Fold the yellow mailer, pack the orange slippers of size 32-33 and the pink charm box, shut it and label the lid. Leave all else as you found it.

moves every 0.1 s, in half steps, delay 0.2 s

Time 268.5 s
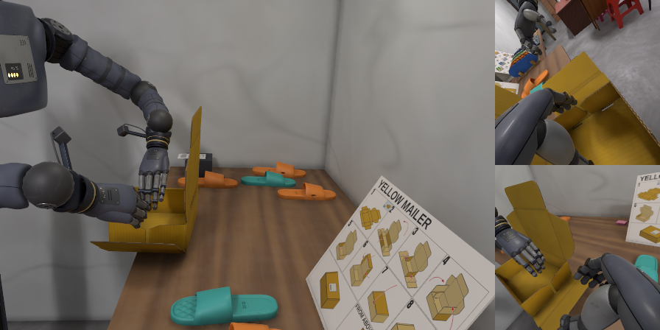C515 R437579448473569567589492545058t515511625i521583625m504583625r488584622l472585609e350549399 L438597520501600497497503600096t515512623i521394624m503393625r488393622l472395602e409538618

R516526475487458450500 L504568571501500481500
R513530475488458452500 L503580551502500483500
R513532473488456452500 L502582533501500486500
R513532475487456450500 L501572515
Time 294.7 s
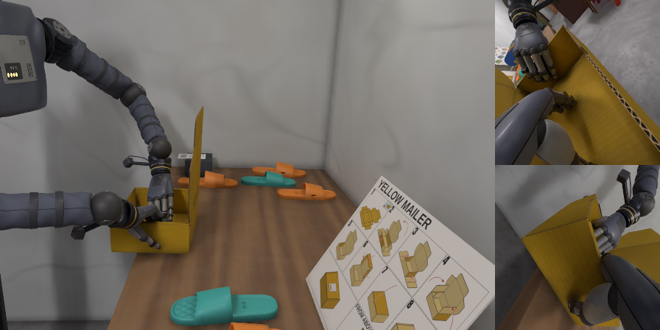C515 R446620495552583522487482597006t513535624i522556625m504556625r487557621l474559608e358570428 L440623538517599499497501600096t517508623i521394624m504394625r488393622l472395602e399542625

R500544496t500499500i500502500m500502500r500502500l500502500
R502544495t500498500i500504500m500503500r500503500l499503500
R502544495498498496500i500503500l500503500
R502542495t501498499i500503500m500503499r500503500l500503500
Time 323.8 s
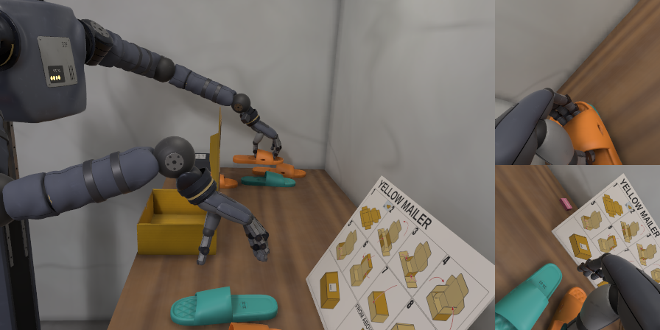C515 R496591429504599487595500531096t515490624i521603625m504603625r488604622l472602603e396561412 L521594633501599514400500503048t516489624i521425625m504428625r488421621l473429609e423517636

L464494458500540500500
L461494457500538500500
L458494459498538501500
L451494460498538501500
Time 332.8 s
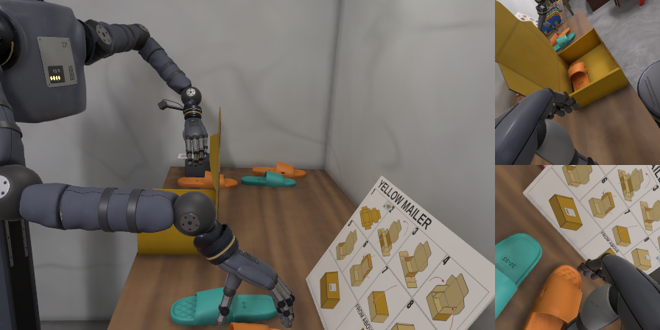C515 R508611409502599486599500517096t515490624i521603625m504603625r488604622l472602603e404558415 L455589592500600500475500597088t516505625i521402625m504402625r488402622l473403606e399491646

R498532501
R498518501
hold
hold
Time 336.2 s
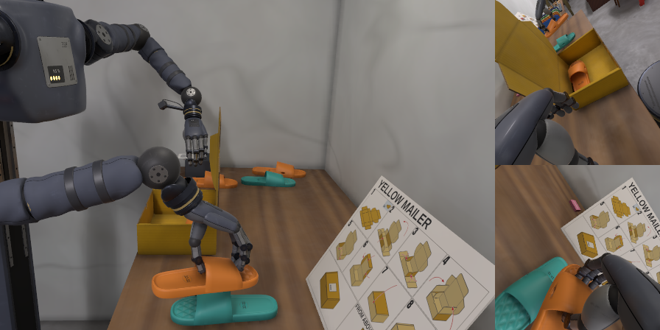C515 R486595430507599487589500545048t515516624i521579625m504579625r488581622l472577609e387562408 L455589592500600500475500597088t516505625i521402625m504402625r488402622l473403606e399491646

R428498582501466502500
R434498584501466502500
R438498588500466500500
R442496590500468500500
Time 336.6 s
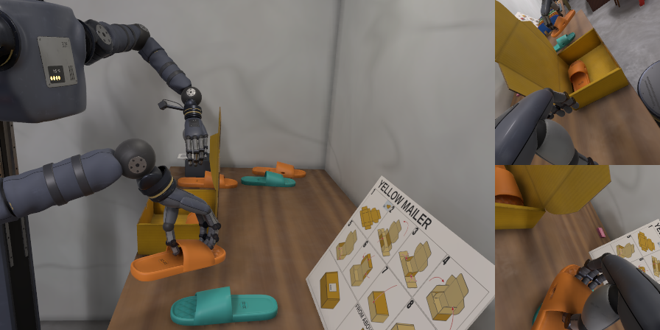C515 R471594448509599489575500566047t515516624i521578625m504578625r488580622l472576609e379563406 L455589592500600500475500597088t516505625i521402625m504402625r488402622l473403606e399491646

R445498591501468502500i500494499m500496499r500497499l500499500
R447498592501468502500
R450496593500466500500e507516530
R451496595500466500500e512518535
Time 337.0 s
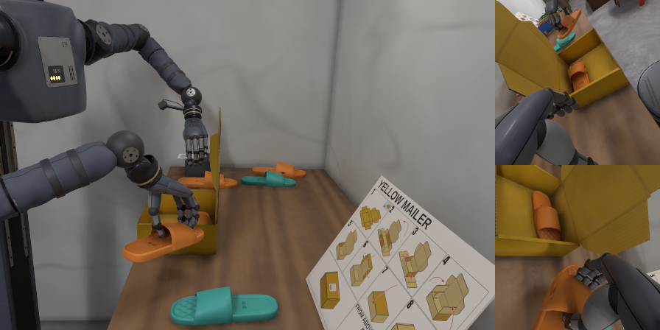C515 R461594465511599491560500580046t515517623i521578625m504578625r488580622l472575609e378565408 L455589592500600500475500597088t516505625i521402625m504402625r488402622l473403606e399491646

R454498595501466502500
R457498596501466502500
R463496600503466501500t501510500
R470496600502466499500
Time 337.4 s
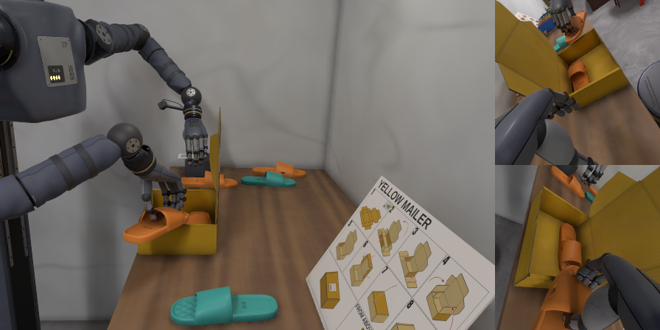C515 R451593486513599494537500593046t515517623i521577625m504577625r488580621l472575609e381568415 L455589592500600500475500597088t516505625i521402625m504402625r488402622l473403606e399491646

R478496603500468500500
R485496603500468500500
R494496606500468500500e552504579
R498498601501470502500
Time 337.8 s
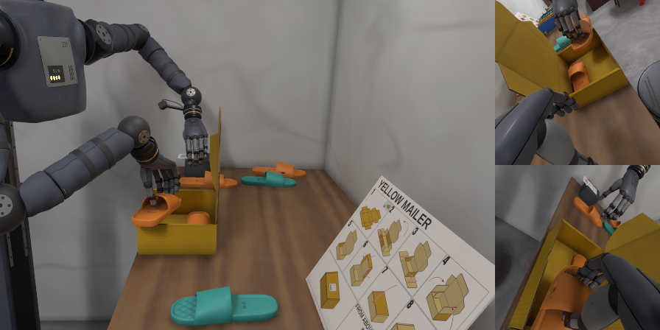C515 R445593509514599498513500599045t516517624i521578625m504578625r488580621l472575609e390571426 L455589592500600500475500597088t516505625i521402625m504402625r488402622l473403606e399491646

R500496584501474502500
R501496561502480499500
R499498532502490499500 L499500498
hold
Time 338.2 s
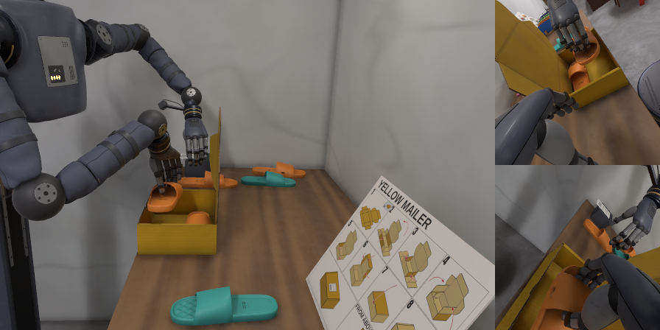C515 R445592529514599501492500600045t516518624i521578625m504577625r488580621l472575609e401570442 L455589592500600500475500597088t516505625i521402625m504402625r488402622l473403606e399491646

hold
hold
R502522499
R503548501
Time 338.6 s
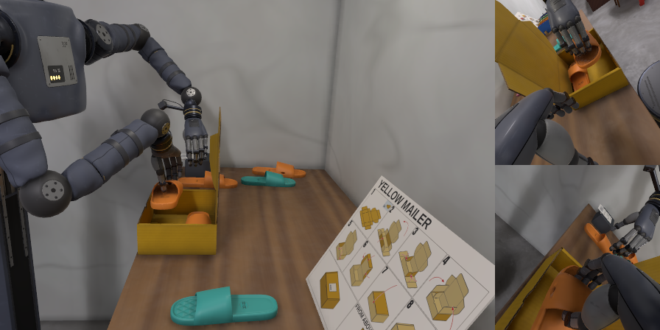C515 R445592531514599502489500599045t516518624i521578625m504577625r488580621l472575609e403570445 L455589592500600500475500597088t516505625i521402625m504402625r488402622l473403606e399491646

R503568501
R500576500500498500500
R499576498
R499568498
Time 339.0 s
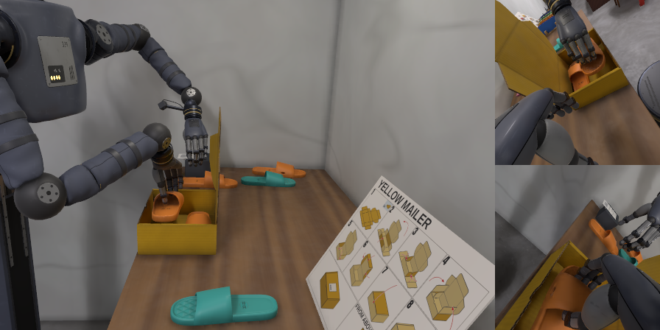C515 R446605531513599502489500599044t516518624i521578625m504577625r488580621l472575609e399571445 L455589592500600500475500597088t516505625i521402625m504402625r488402622l473403606e399491646

R500552500
R500538500t499506499i500495499r500498500
R500520500t500502500i500498500m500499500r500499500
Rt500499500i500501500m500501500r500501500l500501500
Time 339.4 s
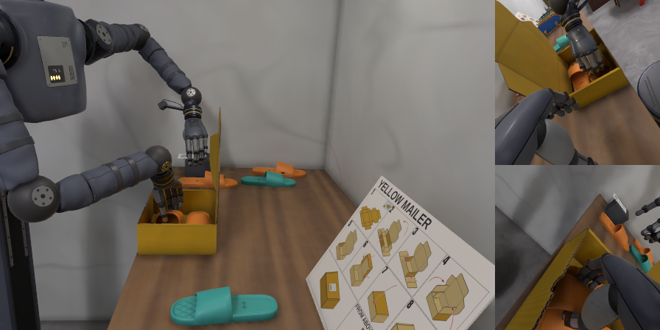C515 R446617531513599502489500599044t516518624i521578625m504577625r488580621l472575609e397573445 L455589592500600500475500597088t516505625i521402625m504402625r488402622l473403606e399491646

Rt500498500i500503500m500502500r500503500l500503500
Rt500497500i500503500m500504500r500504500l500504500
Rt500496500i500504500m500504500r500504500l500505500
Rt500487500i500511500m500511500r500511500l500514499
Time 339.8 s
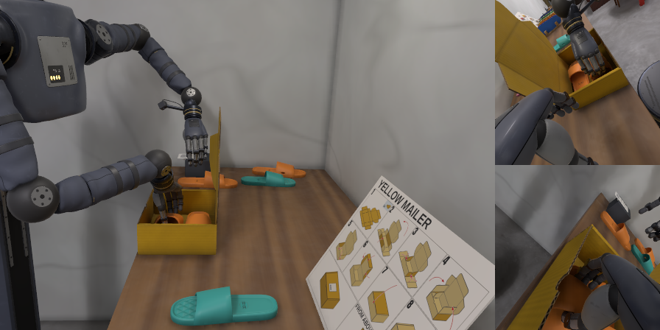C515 R446618531514599502489500599050t516515624i521581625m504580625r488582621l472578609e396573445 L455589592500600500475500597088t516505625i521402625m504402625r488402622l473403606e399491646

Rt500482500i500517500m500517500r500514500l500518497
Ri500513500r500512500
Rl500507497
hold
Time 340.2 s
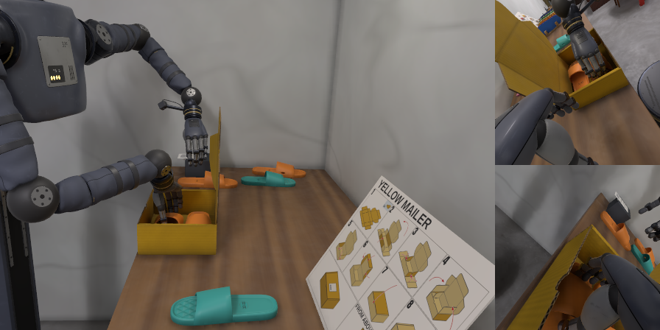C515 R446618531514599502489500599080t515500624i521595625m504594625r488595622l472594607e396573445 L455589592500600500475500597088t516505625i521402625m504402625r488402622l473403606e399491646

hold
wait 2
R500474500
R500444500
R501424497e512496498
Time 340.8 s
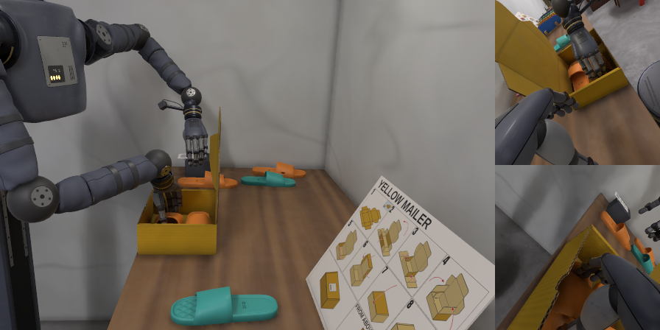C515 R445618531513599502489500599087t515496624i521598625m504598625r488598622l472596606e396573445 L455589592500600500475500597088t516505625i521402625m504402625r488402622l473403606e399491646

R500416491t500505500i500495500m500495500r500496500l500496502
R498414471500504500500t500513500i500487500m500487500r500488500l500495502
R498424446498506501500t499512500i500488500m500487500r500488500l500495502
R497452420499512503500t500504500i500498500m500499500r499493500l500497501
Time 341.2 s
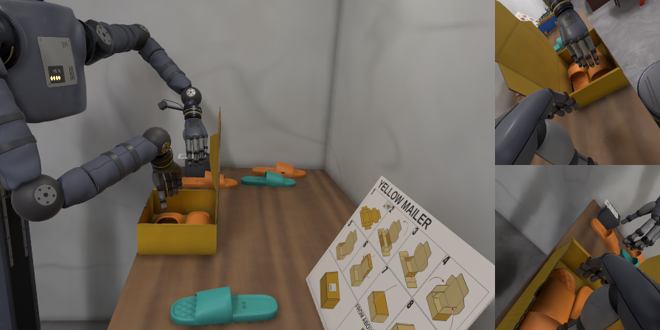C515 R446601530514599502489500599081t516499624i521594625m504595625r488596622l473593608e399572444 L455589592500600500475500597088t516505625i521402625m504402625r488402622l473403606e399491646

R494478401500516504500t500509500i500496500m500498500r499497500l500497500
R490494394500518504500t500502500i500498500m500499500r500498500l500497500
R492496393500518504500t500506500i500495500m500496500e449492423
R493496395500516504500t500499500i500499500m500499500e447486427
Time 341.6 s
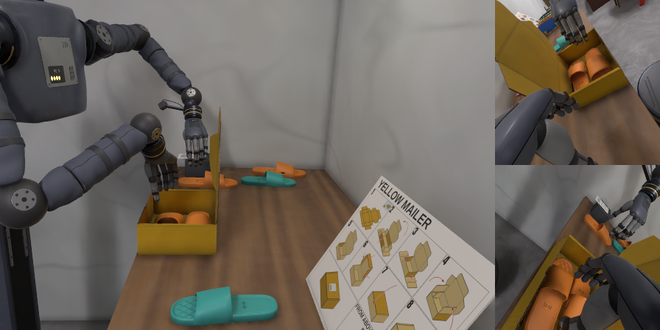C515 R444592512512599501499500600061t515511624i521585625m504587625r487586622l473587609e397570432 L455589592500600500475500597088t516505625i521402625m504402625r488402622l473403606e399491646

R493496395500516504500t500498500i500501500m500499500
R493496395499518503500i500501500
R493496395499518503500
R493494395500518504500
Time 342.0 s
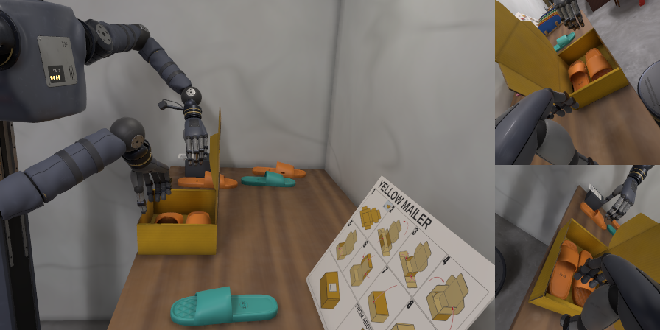C515 R442591489510600500512499599059t515511624i521584625m504585625r488585622l473587609e385567415 L455589592500600500475500597088t516505625i521402625m504402625r488402622l473403606e399491646

R493494395500518504500
R493496395500518504500e441456441
R493496395500518504500e441452446
R493496395500518504500e443448449
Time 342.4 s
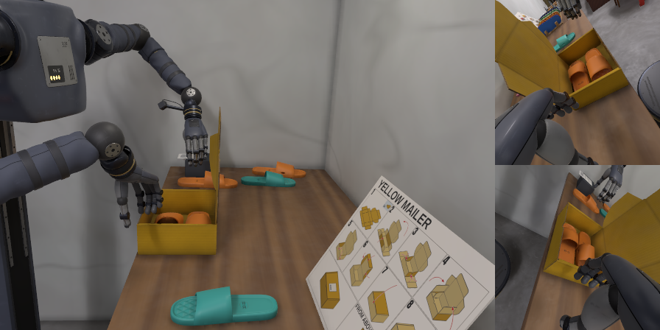C515 R440589466507600499525499597060t515510624i521584625m504585625r488585622l473587609e372558400 L455589592500600500475500597088t516505625i521402625m504402625r488402622l473403606e399491646

R493494395499518503500
R493496395499518503500
R493496395500518504500
R493496395502518504500
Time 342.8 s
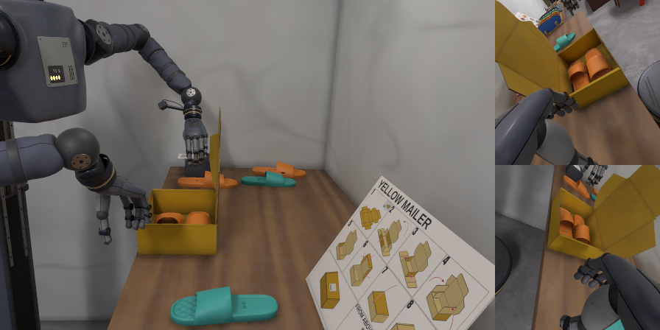C515 R438588440504600499540499592060t515510624i521584625m504585625r488585622l473587609e357544386 L455589592500600500475500597088t516505625i521402625m504402625r488402622l473403606e399491646

R493494395502518504500
R493494395499516503500e466456484
R492496397499516503500
R493498415500514504500
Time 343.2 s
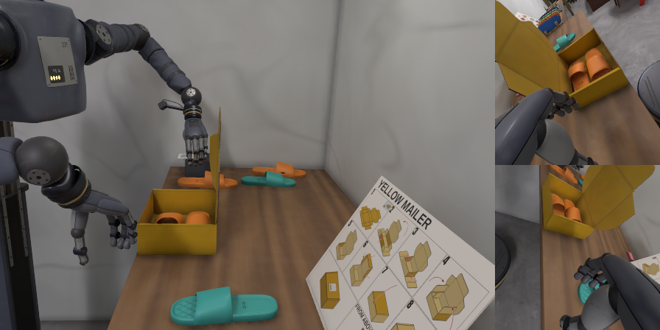C515 R436587420502600500550499586060t515510624i521584625m504585625r488585622l473587609e350534382 L455589592500600500475500597088t516505625i521402625m504402625r488402622l473403606e399491646

R494498439499510503500
R499498469
R499500489500502500500
hold
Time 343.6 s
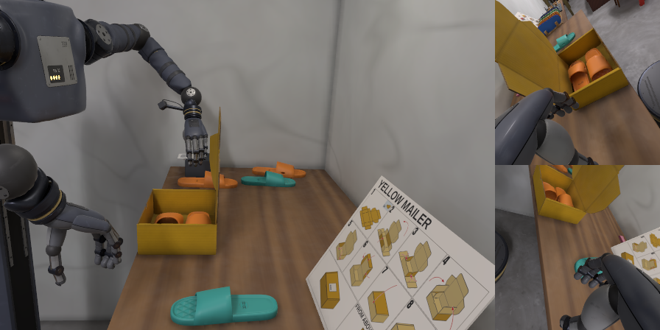C515 R435587404500600500558500582060t515510624i521584625m504585625r488585622l473587609e346529380 L455589592500600500475500597088t516505625i521402625m504402625r488402622l473403606e399491646

hold
hold
B502500506
B504500515
B507500528
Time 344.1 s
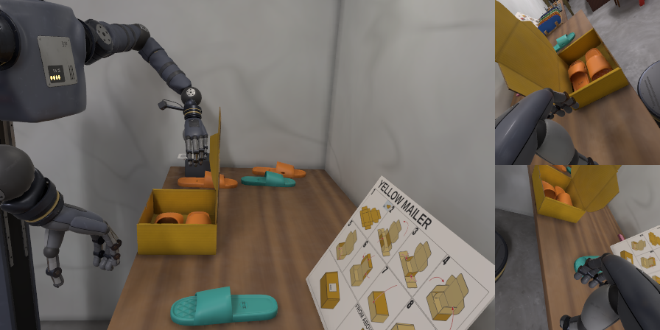C515 R435587403500600500558500581060t515510624i521584625m504585625r488585622l473587609e345529380 L455589592500600500475500597088t516505625i521402625m504402625r488402622l473403606e399491646

R504500503 L501502502 B511500540
B514501550
R504500503 L501500502 B516501560
B518501567
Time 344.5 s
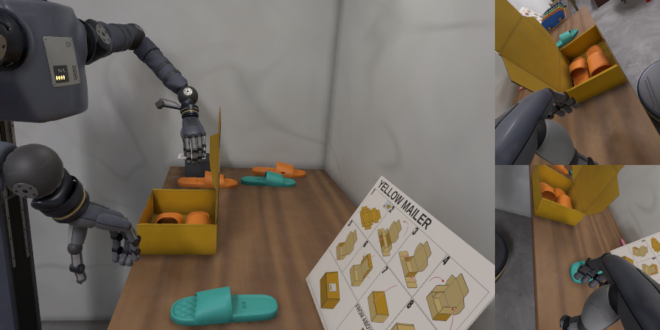C515 R444586408501600500552500585060t515510624i521584625m504585625r488585622l473587609e357529379 L452589598500600500469500595088t516505625i521402625m504402625r488402622l473403606e393491648

L498500501 B521502574
R501500502 B522502580
B523502583
B523502583
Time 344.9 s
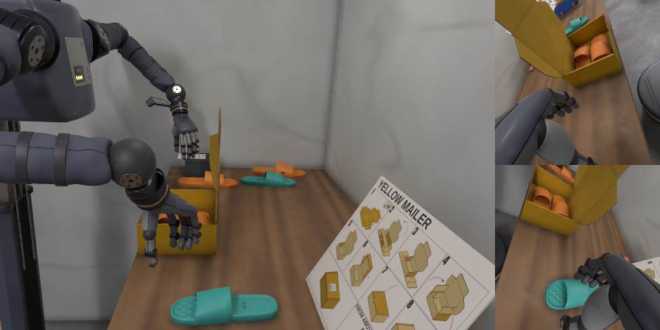C515 R470586426500600500536500593060t515510624i521584625m504585625r488585622l473587609e389529381 L443589613500600500452500588088t516505625i521402625m504402625r488402622l473403606e375491652

B523502584
L498500501 B523502583
B522502579
B521502573
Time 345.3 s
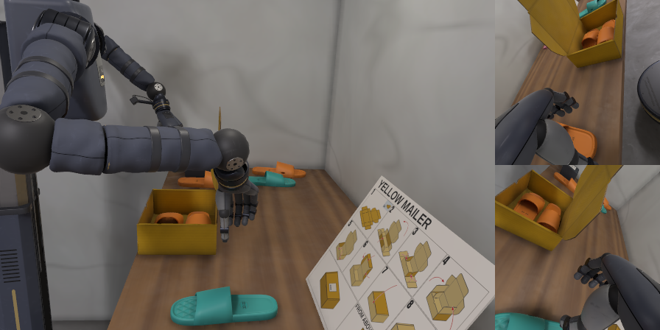C515 R498587454500600500513500599060t515510624i521584625m504585625r488585622l473587609e430529392 L426589630500600500433500574088t516505625i521402625m504402625r488402622l473403606e351491651

B519502566
B516502558
R499498498 B513502549
L499498498 B511501538
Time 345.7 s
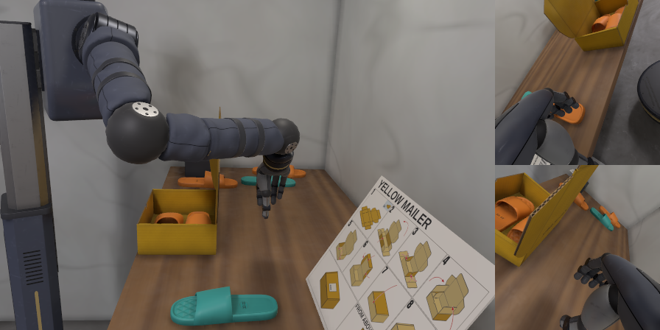C515 R516587485500600500491500600060t515510624i521584625m504585625r488585622l473587609e463529409 L408589641500600500418500558088t516505625i521402625m504402625r488402622l473403606e331491646

R498498496 B509501526
B505501515
R500500496 L504500498
R498500496
